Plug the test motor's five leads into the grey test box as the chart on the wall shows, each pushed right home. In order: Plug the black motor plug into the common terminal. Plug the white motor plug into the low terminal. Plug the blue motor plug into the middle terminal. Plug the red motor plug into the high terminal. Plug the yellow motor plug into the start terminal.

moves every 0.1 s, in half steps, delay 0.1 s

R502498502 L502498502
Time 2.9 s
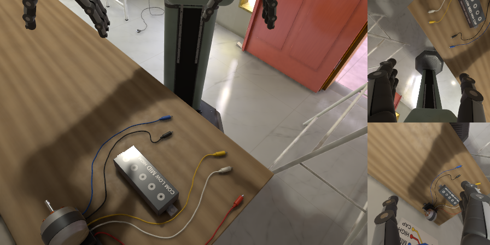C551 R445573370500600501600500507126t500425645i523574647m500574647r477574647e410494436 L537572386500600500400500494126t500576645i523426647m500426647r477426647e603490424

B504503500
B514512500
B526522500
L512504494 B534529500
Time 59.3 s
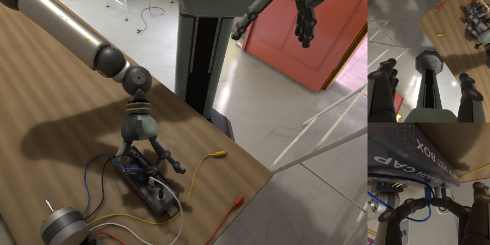C551 R486640319513556418599501516006t500487629i523591639m500511630r477596635e405573405 L553572369500600501400500494126t500576645i523426647m500426647r477426647e619490408

R500504508484500498500t500510494i500499500m500485491
R498504508488500498500
R500504506t500511494i500499501m500483490r500495503
Rt500511493i500497502m500482489r500494504
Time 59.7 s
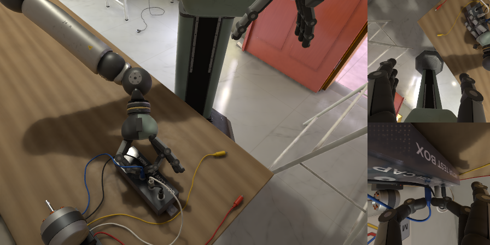C551 R486640319513550414599501516006t500487629i523589639m500511630r477592637e405575406 L553572369500600501400500494126t500576645i523426647m500426647r477426647e619490408

R500504504500500502500i500496502r500493504
Rt500512493i500498501m500481488r500494503
Rt500512492i500498501m500480487r500495503
hold
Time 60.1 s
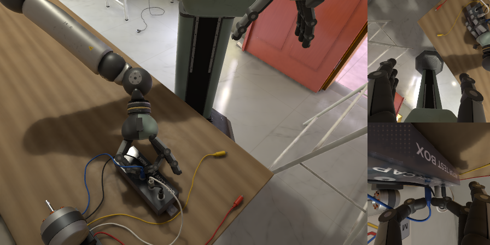C551 R486640319513550414599501516006t500487629i523586641m500511630r477585641e405575406 L553572369500600501400500494126t500576645i523426647m500426647r477426647e619490408

R500508504t500513491i500497502m500479486r500498502
R500510504
R500514504t500514491i500497501m500478485r500497501
R500516506m500477484r500499500
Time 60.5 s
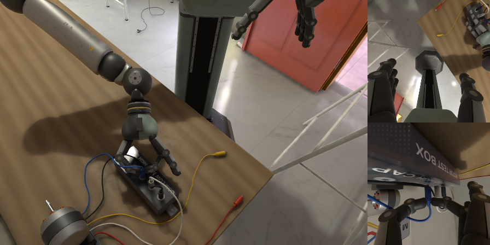C551 R486640319513549414599501516006t500487629i523583643m500511630r477583643e405576406 L553572369500600500400500494126t500576645i523426647m500426647r477426647e619490408

R500518506t500515490i500498501r500499500
R500514504i500498501m500476483r500498501
R500514506
Rt500516489i500497501m500475482r500497502
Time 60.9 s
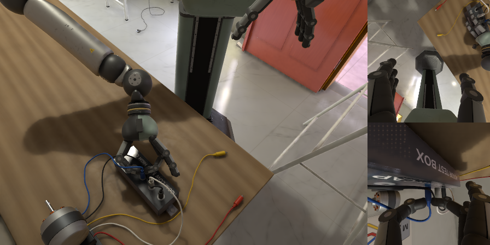C551 R486641319513549414599501515006t500487629i523581644m500511630r477581644e405576406 L553572369500600500400500494126t500576645i523426647m500426647r477426647e619490407

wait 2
R500516504
R500518504
R500518506
R500518508
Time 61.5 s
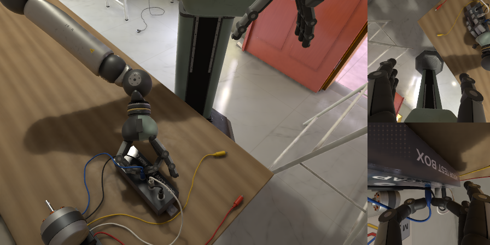C551 R486641319513549414599501515006t500487628i523578645m500511630r477579645e405576406 L553572369500600500400500494126t500576645i523426647m500426647r477426647e619490407

R502518504
R502518502
hold
R502516504
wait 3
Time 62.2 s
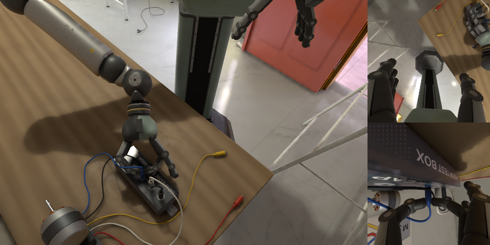C551 R486641319513549414599501515006t500487628i523578645m500511630r477579645e405577406 L553572369500600501400500494126t500576645i523426647m500426647r477426647e619490407

R502510504
R502504502
hold
hold
hold
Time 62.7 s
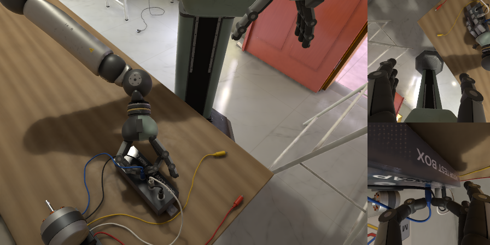C551 R486641319513550414599501516006t500487628i523578645m500511630r477579645e405576406 L553572369500600501400500494126t500576645i523426647m500426647r477426647e619490408

R502498502
hold
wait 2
Rt500515490i500501500m500476483r500501499
Rt500508494i500509496m500485490r500509495
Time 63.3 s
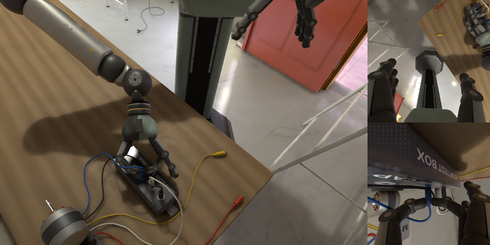C551 R486641319513550414599501516006t500487629i523579645m500511630r477579645e405576406 L553572369500600501400500494126t500576645i523426647m500426647r477426647e619490408

Rt500498500i500514492m500499498r500517489
Rt500492501i500517489m500507500r500517489
Rt500492501i500515490m500508500r500515490
Rt500492501i500512491m500508501r500509493
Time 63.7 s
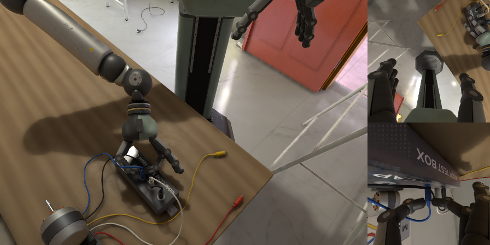C551 R486641319513550414599501516015t500482629i523596634m500516630r477597634e405576406 L553572369500600501400500494126t500576645i523426647m500426647r477426647e619490408

Rt500497500m500503501r500506495
hold
R500496506
R500490516
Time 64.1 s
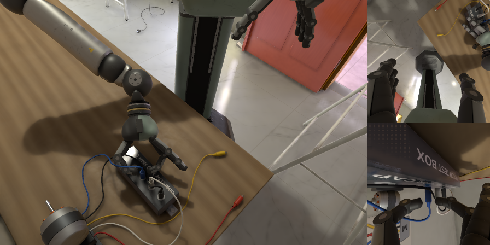C551 R486641319513550414599501516022t500479629i523603629m500519631r477602629e405576406 L553572369500600501400500494126t500576645i523426647m500426647r477426647e619490408

R502482526502502498500
R506472532510504494500
R512464532516506492500
R518466526520508492500e508464472
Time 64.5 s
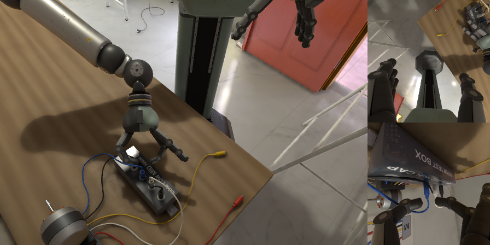C551 R487636325513555417599497513022t500479629i523603629m500519631r477603629e403573408 L553572369500600501400500494126t500576645i523426647m500426647r477426647e619490408

R522476514522510490500e528464446
R522482502522510490500e538464436
R522486500522510490500e542468438
R528484498528512488500e548472434
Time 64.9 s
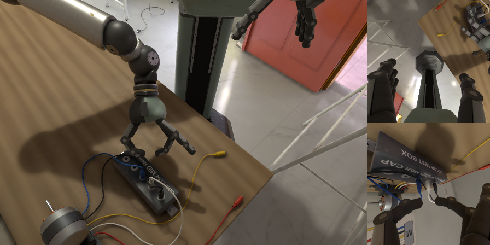C551 R492632327512568428599487504022t500479629i523603629m500519631r477603629e409565397 L553572369500600501400500494126t500576645i523426647m500426647r477426647e619490408

R540482494536516486500e562468424
R550480492544520484500e570460422
R554482488546520482500e564462434
R554484486546520480500e560470448
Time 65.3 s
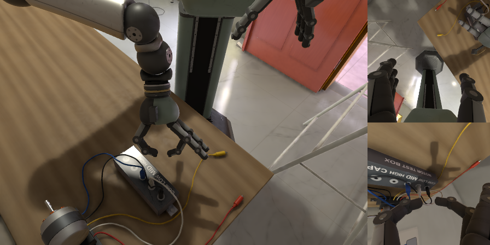C551 R502629325513586451596477485022t500479629i523603629m500519631r477603629e422558383 L553572369500600501400500494126t500576645i523426647m500426647r477426647e619490408

R554488486544520482500e562468454
R558488482544520482500e564472456
R560492480544520480500e566478460
R562502478544518480500e570486462
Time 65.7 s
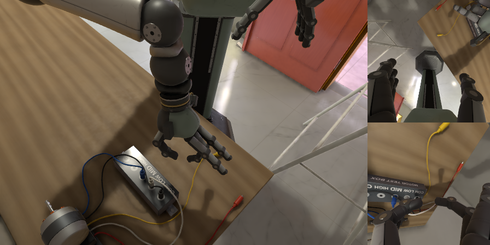C551 R512627322519595475589473464022t500479629i523603629m500519631r477603629e435552374 L553572369500600500400500494126t500576645i523426647m500426647r477426647e619490408

R562508472544518480500e580492462
R562516468544518480500e584492464
R558528466542518482500e594510464
R552536464540518482500e602522466
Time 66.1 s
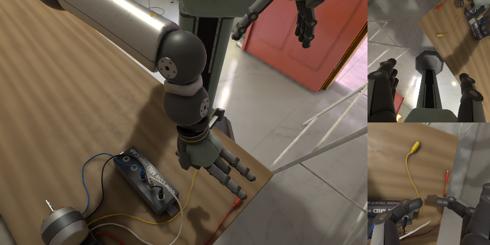C551 R526631315530595504580477444022t500479629i523603629m500519631r477603629e454551366 L553572369500600501400500494126t500576645i523426647m500426647r477426647e619490408

R544544468536518484500e610524476
R538544466532516484500e624528483
R534542468530514486500e642536493
R532542468526514488500e644560507
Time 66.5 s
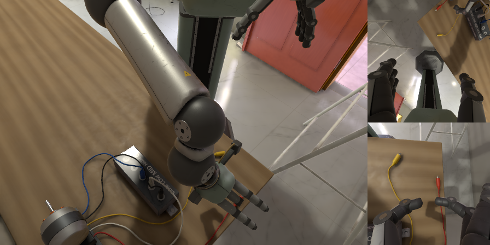C551 R536642307544586526569487428022t500479629i523603629m500519631r477603629e480557362 L553572369500600501400500494126t500576645i523426647m500426647r477426647e619490408

R530530470518510490500e608572514
R526520480512506492500
R514514492
R502508500502502498500
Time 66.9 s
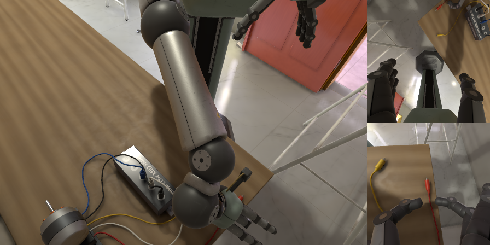C551 R541646303548582532566490425022t500479629i523603629m500519631r477603629e497570365 L553572369500600501400500494126t500576645i523426647m500426647r477426647e619490408

hold
hold
hold
hold
hold
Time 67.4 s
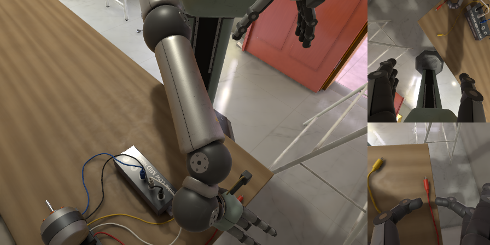C551 R541647303549582532565490425022t500479629i523603629m500519631r477603629e497571365 L553572369500600501400500494126t500576645i523426647m500426647r477426647e619490408

R496496508
hold
hold
hold
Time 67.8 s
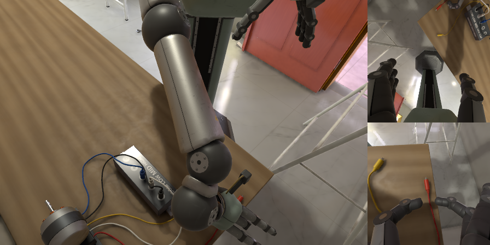C551 R540647303549582531565490425022t500479629i523603629m500519631r477603629e496570365 L553572369500600501400500494126t500576645i523426647m500426647r477426647e619490408

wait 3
R510504514500502500500e496496498
R522512522500504500500e488488496
R524518522500506500500
R520524520500506500500
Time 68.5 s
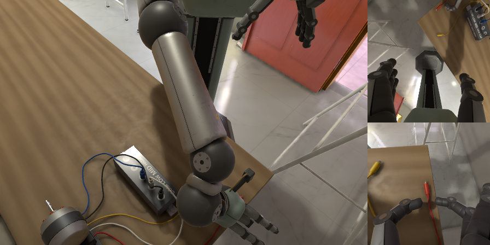C551 R544649306549582530563490423022t500479629i523603629m500519631r477603629e494568364 L553572369500600501400500494126t500576645i523426647m500426647r477426647e619490408

R512528514500504500500
R504526508
R500518504498502500500
R498512504
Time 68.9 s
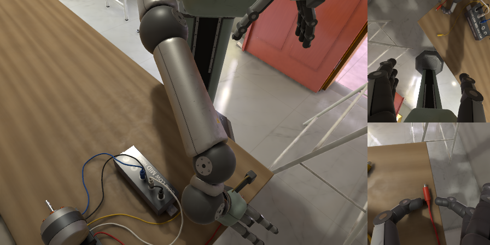C551 R546656307550582529561490422022t500479629i523603629m500519631r477603629e495571365 L553572369500600501400500494126t500576645i523426647m500426647r477426647e619490408

R498504504
hold
Rt500500501
hold
Rt500503501m500498500
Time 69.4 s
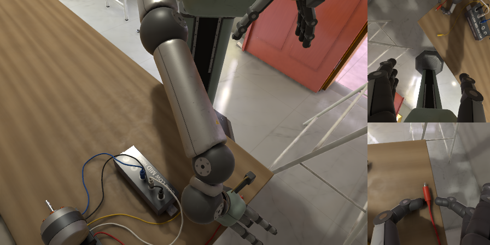C551 R546656307550582529561490421021t500480629i523603629m500519631r477603629e495572365 L553572369500600501400500494126t500576645i523426647m500426647r477426647e619490408

Rt500505501m500495500
R500500506m500495499
Rt500504500m500495499
Rt500503500m500495500
Rm500495500
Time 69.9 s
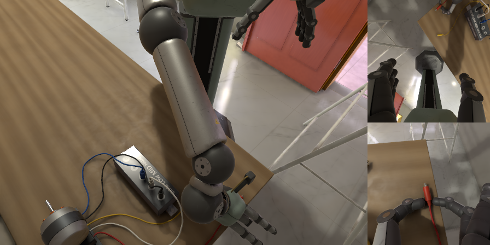C551 R546656307550582529561490422011t500484629i523603629m500513630r477603629e495572365 L553572369500600501400500494126t500576645i523426647m500426647r477426647e619490408

Rt500503500m500495500
Rt500501500m500499500
Rt500502499i500498502m500495497r500498502
Ri500496503r500496503
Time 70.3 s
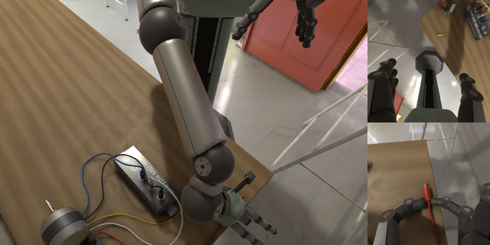C551 R546656307550582529561490422007t500486629i523603629m500511631r477603629e495572365 L553572369500600501400500494126t500576645i523426647m500426647r477426647e619490408

Rt500503499m500494497r500495504
Rt500504498i500497503m500493497r500495504
R500496504i500496503m500493496r500496503
R500482504t500505498i500495504m500492496r500496503
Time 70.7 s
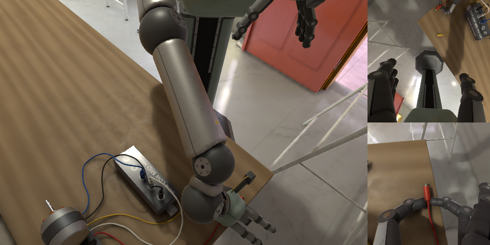C551 R546656307550582529561490422006t500486629i523597634m500510631r477596634e495572365 L553572369500600501400500494126t500576645i523426647m500426647r477426647e619490408

R500462504t500506497m500491495r500497503
R494440504496498502500i500495503m500490495r500496503
R484428508490496504500t500507496i500494504m500489494r500494504
R460430520480490510500i500493504m500488494r500496503
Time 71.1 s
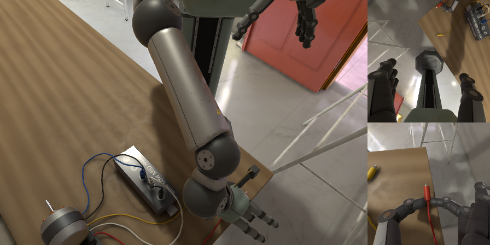C551 R545645307548583526563488423006t500486629i523591638m500510631r477591638e488562363 L553572369500600501400500494126t500576645i523426647m500426647r477426647e619490408

R436438530472486516500t500508495i500493504m500487493r500494503e376446495
R422448534464482520500t500509495i500493504m500487492r500494503e366472507
R416460536460480524500i500494503e376474519
R414470536456478524500i500494503r500494503e384468530
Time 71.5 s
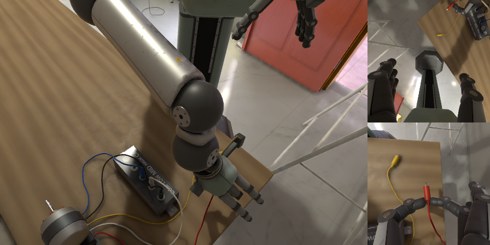C551 R526634314532595505575478438006t500486629i523583642m500510631r477585642e458552365 L553572369500600501400500494126t500576645i523426647m500426647r477426647e620490408

R418478536456478524500i500495503r500494503e402470534
R420482536456480526500r500494503e412470538
R424486534456480524500e422476540
R426490534456478524500i500498501e432482540
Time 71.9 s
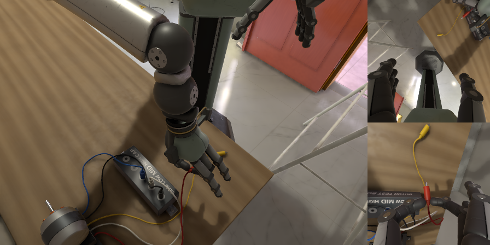C551 R510631319518596479586475456006t500486629i523579645m500510631r477579645e437546373 L553572369500600501400500494126t500576645i523426647m500426647r477426647e619490408

R430490532456478526500m500487492
R434492530456480526500t500509494m500486491
R434494528456480526500t500508495m500487492e444512540
R438494524456480524500e442524544
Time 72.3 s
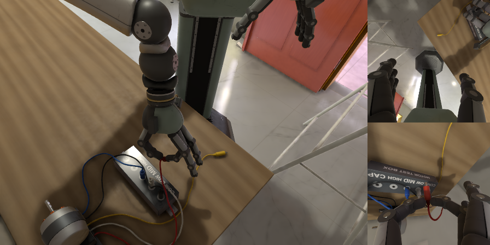C551 R495629325507586450596480479006t500486629i523578645m500510631r477578645e424545383 L553572369500600501400500494126t500576645i523426647m500426647r477426647e619490408

R440496524456480524500
R446502520460482522500
R456510514464484520500t500509494m500486491
R462514510468486518500t500508495m500487492
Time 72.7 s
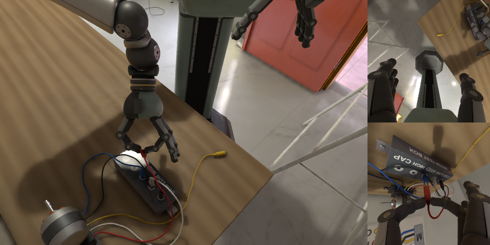C551 R484630328504569427600492497006t500486629i523578645m500510631r477578645e411553394 L553572369500600501400500494126t500576645i523426647m500426647r477426647e619490408

R474520502474490514500t500510494m500485491
R488526496482492512500t500512492m500482488
R496518496490496508500t500513491m500480486
R500506498t500515490m500478484
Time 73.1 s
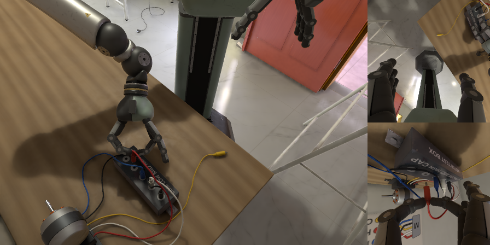C551 R480634327502558418600501503006t500486629i523578645m500510631r477578645e404560403 L553572369500600501400500494126t500576645i523426647m500426647r477426647e619490408

R504498500498498500500t500512492i500499500m500481488r500498501
Rt500509494i500497501m500487492r500497501
Ri500499500r500498501
hold
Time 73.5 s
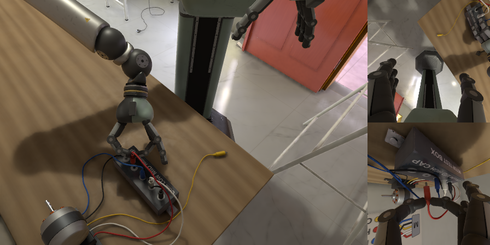C551 R480634327503557418600500504006t500486629i523576646m500510631r477576646e404560404 L553572369500600501400500494126t500576645i523426647m500426647r477426647e619490408

Ri500501500r500501500
R504498500
R506498498
hold
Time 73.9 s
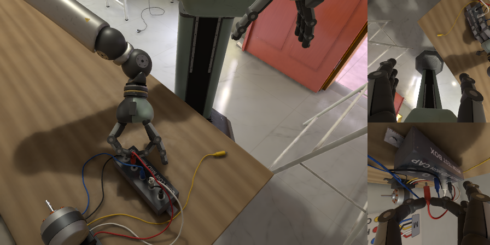C551 R480634327503557418600500504006t500486629i523577646m500510631r477577646e404560403 L553572369500600501400500494126t500576645i523426647m500426647r477426647e619490408

hold
R502498502
hold
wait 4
R500506502498500498500
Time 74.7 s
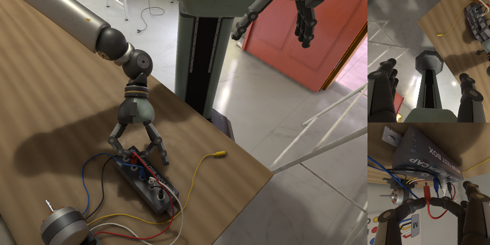C551 R480634327503557418600500504006t500486629i523577646m500510631r477577646e405560403 L553572369500600501400500494126t500576645i523426647m500426647r477426647e619490408

R498512504496500496500
R498514504498500496500i500501499m500486492e496520512
R498512504498500498500m500487492e494520510
R500510502
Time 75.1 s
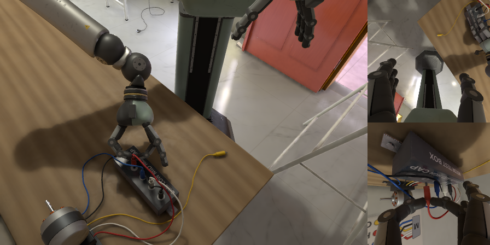C551 R480637327505556417600498504006t500486629i523577645m500510631r477577646e403563405 L553572369500600501400500494126t500576645i523426647m500426647r477426647e619490408

R500508502
R502504502
R502504502
R502504502
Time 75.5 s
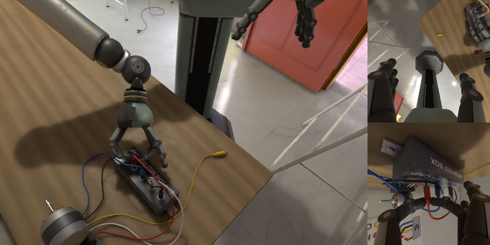C551 R480639327505556417600498504006t500486629i523578645m500510631r477577646e403564405 L553572369500600501400500494126t500576645i523426647m500426647r477426647e619490408

Rm500486491
R502504502t500511493m500483489
Rt500512492m500481487
Rt500514490m500479485
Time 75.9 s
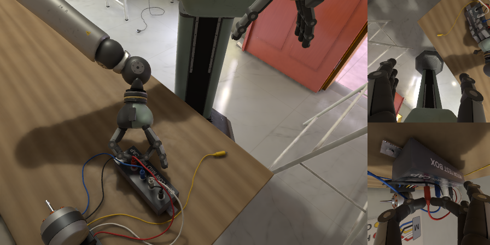C551 R480639327505556417600498504006t500486629i523578645m500510631r477577646e404565405 L553572369500600501400500494126t500576645i523426647m500426647r477426647e619490408

Rt500515489m500477483
Rt500517488m500475481
hold
hold
hold
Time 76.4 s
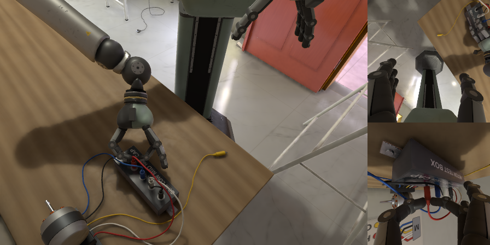C551 R480639327505556417600498504006t500486629i523578645m500510631r477577646e404565405 L553572369500600501400500494126t500576645i523426647m500426647r477426647e619490408

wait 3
R500502502
hold
R502504504
hold
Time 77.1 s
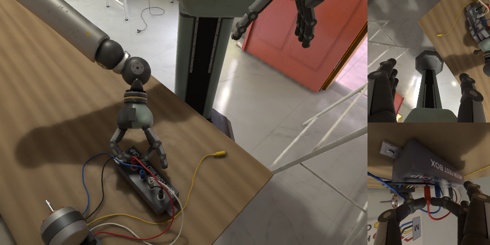C551 R480640327505556417600498504006t500486629i523578645m500510631r477577646e404565405 L553572369500600501400500494126t500576645i523426647m500426647r477426647e619490408

R502506504
R500508502
hold
R502510504
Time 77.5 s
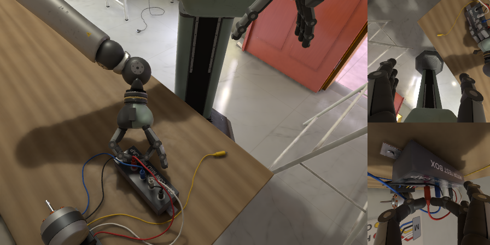C551 R480640327505555417600498504006t500486629i523578645m500510631r477577646e404565405 L553572369500600501400500494126t500576645i523426647m500426647r477426647e619490408

hold
R500508502
hold
Rm500474479
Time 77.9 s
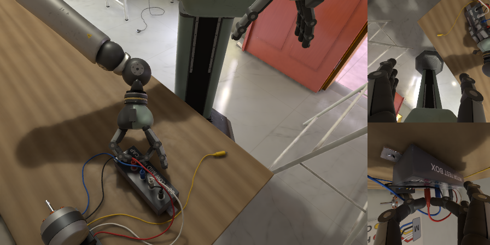C551 R480641327505556417600498504006t500486629i523578645m500510631r477577646e404565404 L553572369500600501400500494126t500576645i523426647m500426647r477426647e619490408

hold
Rm500474480r500501499
Rt500512492i500506497m500481486r500507496
Rt500503497i500514492m500495495r500516491
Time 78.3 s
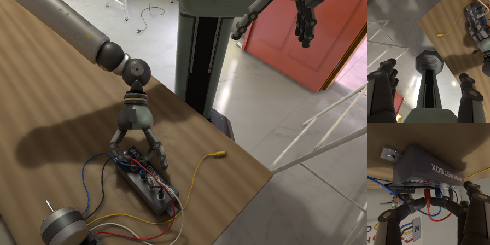C551 R480641327505556417600498504006t500486629i523579644m500510631r477579645e404565404 L553572369500600501400500494126t500576645i523426647m500426647r477426647e619490408

R502500500t500496500i500519489m500505499r500518489
Rt500495500i500515490m500507499r500514491
R502498502i500511492m500508500r500511492
Ri500507494m500504501r500508494
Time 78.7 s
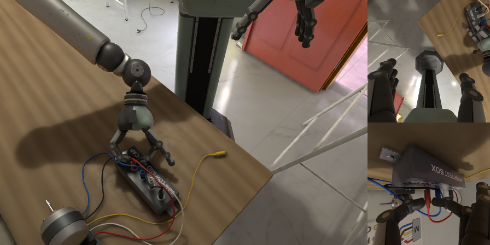C551 R480641327505556417600498504015t500483629i523598633m500516630r477598633e404565404 L553572369500600501400500494126t500576645i523426647m500426647r477426647e619490408

Rt500499500
hold
hold
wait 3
R502496500
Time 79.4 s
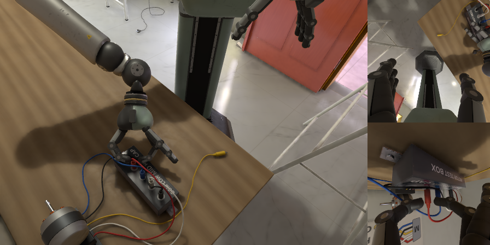C551 R480641327505556417600498504017t500481629i523602629m500517631r477603629e404565404 L553572369500600501400500494126t500576645i523426647m500426647r477426647e619490408

R500494496
R500494496
R500496498
hold
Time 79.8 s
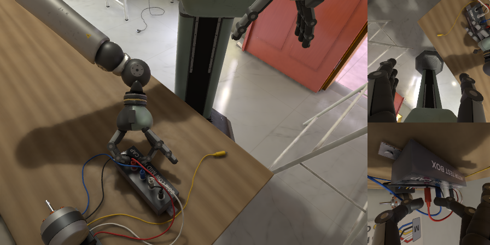C551 R480640326505556417600498504017t500481629i523602629m500517631r477603629e404565404 L553572369500600501400500494126t500576645i523426647m500426647r477426647e619490408

hold
R502498502
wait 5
R502498500t500504500m500496500
Rt500506500m500495500
Rm500495500
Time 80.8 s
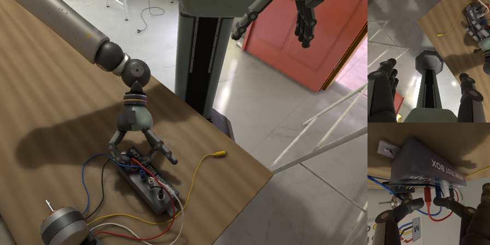C551 R480640325505556417600498504011t500485629i523602629m500514631r477603629e404565404 L553572369500600501400500494126t500576645i523426647m500426647r477426647e619490408

Rt500504500m500495500
Rt500499499m500499499
Rt500505496i500497503m500489493r500498501
R502500500t500512492i500495504m500480486r500495504
